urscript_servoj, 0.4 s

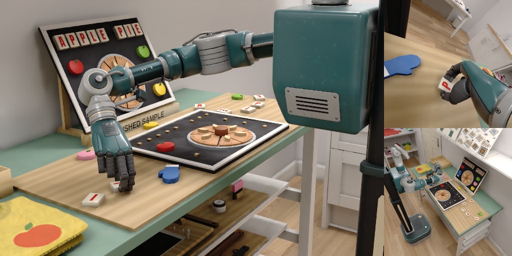R joints 79 -5 -94 63 -59 79 91, 422 213 25, -3 2 -100, -87 48 3, 30, tips 15 23 124, 24 69 125, 7 68 125, -10 40 66, -21 39 59. Torso joints 629. Base. Camera -315 965 480, 56 -77 -30, -81 -58 -2
servoj([1.3757, -0.0825, -1.6385, 1.1043, -1.0383, 1.3770, 1.5917])
rq_move(174)
set_thumb([0.015, 0.023, 0.124])
set_index([0.024, 0.069, 0.125])
set_middle([0.007, 0.068, 0.125])
set_ring([-0.010, 0.040, 0.066])
set_little([-0.021, 0.039, 0.059])
set_torso([0.629])
set_base([0.000, 0.000, 0.0000])

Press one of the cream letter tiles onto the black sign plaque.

servoj([1.4066, -0.0766, -1.6206, 1.1216, -1.0202, 1.4012, 1.6079])
rq_move(217)
set_thumb([0.016, 0.043, 0.119])
set_index([0.023, 0.060, 0.123])
set_middle([0.005, 0.057, 0.122])
set_ring([-0.010, 0.040, 0.060])
set_little([-0.020, 0.040, 0.054])
set_base([0.000, 0.000, -0.0002])
